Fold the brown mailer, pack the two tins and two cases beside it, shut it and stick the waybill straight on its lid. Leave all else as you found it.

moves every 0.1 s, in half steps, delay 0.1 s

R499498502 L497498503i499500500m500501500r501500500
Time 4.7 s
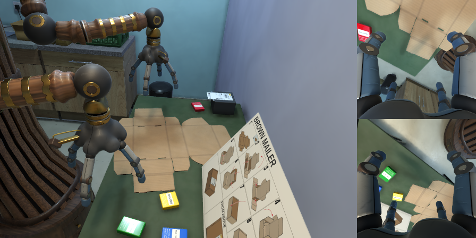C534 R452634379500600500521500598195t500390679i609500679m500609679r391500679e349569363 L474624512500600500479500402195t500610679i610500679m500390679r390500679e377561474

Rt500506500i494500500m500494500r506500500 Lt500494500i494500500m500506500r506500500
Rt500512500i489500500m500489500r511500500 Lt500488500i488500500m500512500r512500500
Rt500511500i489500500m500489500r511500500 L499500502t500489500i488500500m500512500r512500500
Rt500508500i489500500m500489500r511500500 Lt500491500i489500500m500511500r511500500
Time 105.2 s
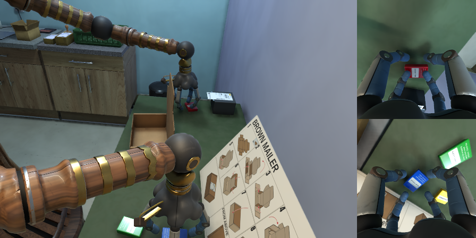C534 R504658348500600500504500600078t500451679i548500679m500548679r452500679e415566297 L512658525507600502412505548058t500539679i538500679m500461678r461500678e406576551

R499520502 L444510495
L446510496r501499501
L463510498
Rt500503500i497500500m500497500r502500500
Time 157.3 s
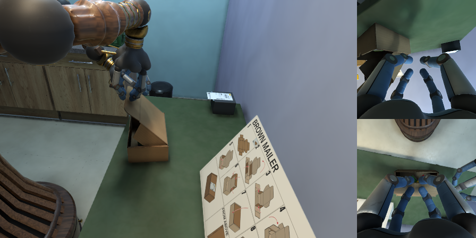C534 R457608449485599497560511579024t500478679i522500679m500522679r478500679e442528349 L467631499577555467501550587034t500526679i527501679m500473679r473500679e348556596

Rm501502501 L542496512506528518500
L542496512506528518500
L544498510507530516500
L548496508509532518500
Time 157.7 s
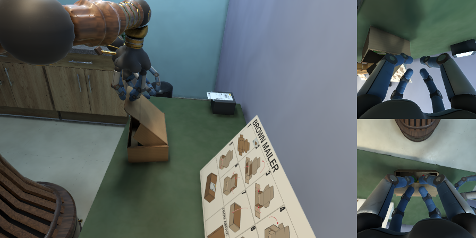C534 R457608449485599497560511579024t500478679i522500679m500522679r478500679e442528349 L475631501563564456513548587034t500526679i527501679m500473679r473500679e365532593

L547496506510532516500
Rt500501500i499500500m501501501 L548496499511532515500
R497498497503500497500t500505500i494500500m500495500r505500500 L546500492511532515500
R494498498502500491500 L546500486511532512500e589464390
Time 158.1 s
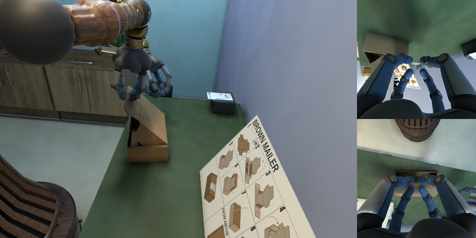C534 R457608449485599498560511579024t500478679i521500679m500522679r478500679e442528349 L485632502543573447529544585034t500526679i527501679m500473679r473500679e390503574

R491498498502500488500t500501500i497500500m500494500r505500500 L542504478512532510500e569506417
R490496499502500486500i500500499m500492499r506500500 L539512472515534510500e559528429
R491496498502500486500m501492499r505500500 L537514465516534506500e555538434
R493498496502500488500t500502499i496500498m501496497r502500498 L536514460516532503500e550542437
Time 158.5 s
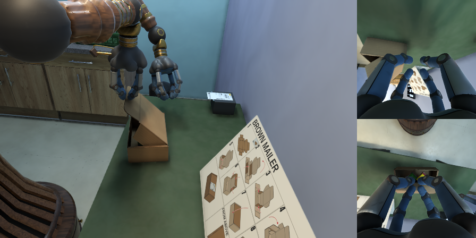C534 R456607449495600499560504580017t500480679i518500679m499517680r484500679e442526347 L495634497523581446547540579034t500526679i527501679m500473679r473500679e405501555

R494498498502500488500t500506497i491500496m501493495r505500496 L536514454514532502500e546550439
R494498498502500486500t500505498i492500497 L535514451514532502500e543560439
R493498496501500483500m500497498r501500499 L535516443514532502500e542568434
R491498498503500481500i498501500m500498499 L534520434514532502500e539578428
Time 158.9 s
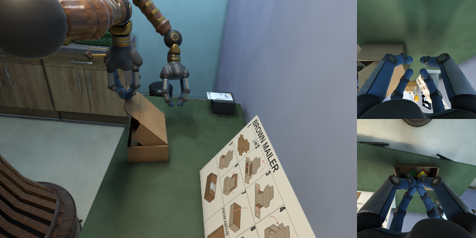C534 R456607448507600500561496579008t500485677i512499677m500512677r488500676e441523345 L504638486506587452567532567034t500526679i527501679m500473679r473500679e417513539

R493500499504500480500 L525522427513526500500e532576433
R493502496504500480500i498501499m500497499r502500499 L513524422508518499500e525572445
R491500498502500478500t500502499i497500498m500496498r503500499e499500494 L504524420504510498500e515566458
R493500499502500478500i496500498m500495498r504500499e500494503 L495526418e507562470
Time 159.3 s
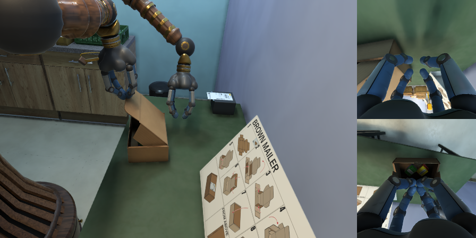C534 R455607448522597503559484579007t500485677i511500677m499512677r488500677e441522343 L508644469499590457576529558034t500526679i527501679m500473679r473500679e422527528

R493500502502500486500r504500498 L493524418e508554465
L491524420
Rt500499501i500501500m501499500r500501500 L495514441
R498500499500500500500t500499500m500499499 L495506472
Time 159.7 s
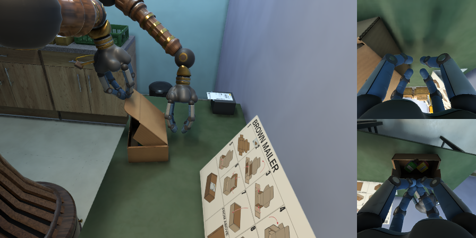C534 R455607448529596504558480579006t500486677i511499677m500512677r488499677e441520344 L507648454499590457576529558034t500526679i527501679m500473679r473500679e423533523

Rt500500501i501501502m500502501r496500502
Rt500503501
Rm501502501
Rt500499500i499500499m501499500r501500500 L497498500
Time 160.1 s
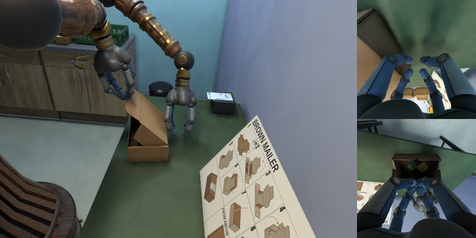C534 R455607448529596504558480579008t500486678i513500679m499514678r485500678e441520344 L507649452499590457576528558034t500526679i527501679m500473679r473500679e424533521

R494502501501500496500t500501498i494500496m501495497r505500497 L496498499
R490506499501502490500t500502497i493500496m501493496r507500496 L493498499
R490506499t500503498i494500497r506500497
Rt500501500i497500499m501496499r503500499
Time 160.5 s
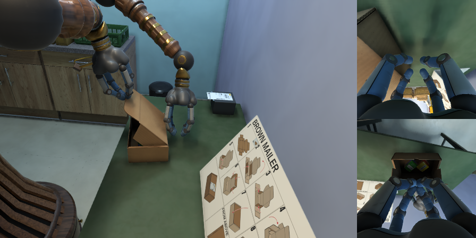C534 R454608448533594504557477578005t500487677i511500677m499512677r487500677e441521344 L506649452499590457576528558034t500526679i527501679m500473679r473500679e424533521

Rt500500501i498500499m501498499r502500499
Rr502500499
hold
R497498500t500500499
hold
R497500500500500497500 L496498499
